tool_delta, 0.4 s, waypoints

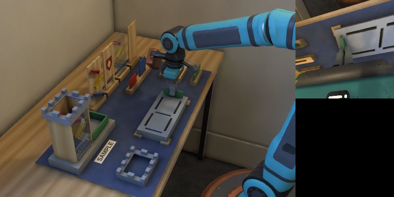R 101 780 1091, 0 100 0, -38 0 -93, 5. Camera 842, 0 60 80, 100 0 0

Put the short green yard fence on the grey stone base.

R500500504500500501495
